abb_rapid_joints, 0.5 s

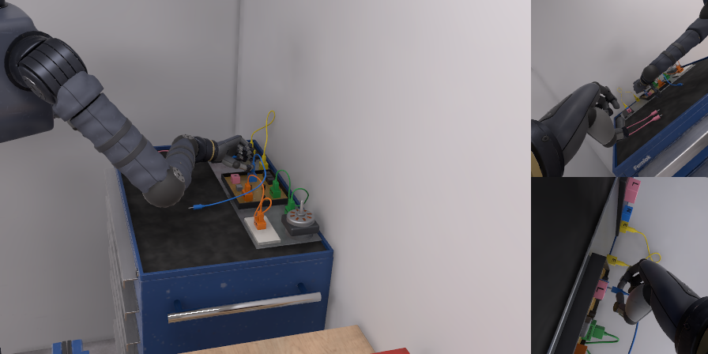R joints 30 29 -56 87 -36 -61 16, 643 -247 58, 53 -76 -38, 84 54 8, 0, tips 15 35 106, 19 55 109, 7 45 63, -10 44 56, -22 42 51. L joints -30 36 -8 129 101 -22 -76, 367 114 123, 50 -55 -67, -45 50 -74, 8, tips 17 -30 106, 18 -64 108, 6 -43 74, -10 -40 66, -21 -39 60. Torso joints 895. Base. Camera -523 -1375 841, 65 61 -45, 70 -71 6
T_ROB_R: MoveAbsJ [30.0,28.7,-55.8,87.3,-35.8,-61.2,16.3], vmax, fine, tool0;
T_ROB_R: g_MoveTo 0.0;
T_ROB_R: Set_thumb [14.8,35.0,106.2];
T_ROB_R: Set_index [18.8,55.0,108.8];
T_ROB_R: Set_middle [6.6,44.7,62.5];
T_ROB_R: Set_ring [-10.3,43.5,55.6];
T_ROB_R: Set_little [-22.4,42.1,50.8];
T_ROB_L: MoveAbsJ [-29.7,35.9,-7.8,128.9,101.3,-21.6,-76.4], vmax, fine, tool0;
T_ROB_L: g_MoveTo 8.5;
T_ROB_L: Set_thumb [17.3,-30.2,106.4];
T_ROB_L: Set_index [17.6,-64.2,107.8];
T_ROB_L: Set_middle [6.1,-43.1,74.0];
T_ROB_L: Set_ring [-9.8,-40.2,66.0];
T_ROB_L: Set_little [-21.3,-38.8,59.6];
Set_torso [894.7];
Set_base [0.0,0.0,0.0];

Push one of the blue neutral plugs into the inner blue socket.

T_ROB_R: MoveAbsJ [29.6,28.3,-56.0,85.7,-36.6,-60.2,17.4], vmax, fine, tool0;
T_ROB_R: Set_thumb [20.7,64.2,85.2];
T_ROB_R: Set_index [25.9,27.1,82.9];
T_ROB_R: Set_middle [6.6,44.7,62.6];
T_ROB_R: Set_ring [-10.4,43.6,55.4];
T_ROB_R: Set_little [-22.0,42.1,51.0];
T_ROB_L: MoveAbsJ [-29.3,36.1,-8.1,128.8,100.9,-21.4,-75.9], vmax, fine, tool0;
T_ROB_L: g_MoveTo 8.9;
T_ROB_L: Set_thumb [17.1,-30.2,106.6];
T_ROB_L: Set_index [17.4,-63.7,107.6];
T_ROB_L: Set_middle [6.1,-43.3,74.3];
T_ROB_L: Set_ring [-9.9,-40.2,66.0];
T_ROB_L: Set_little [-21.1,-38.9,59.6];
Set_base [-0.1,0.0,0.0];
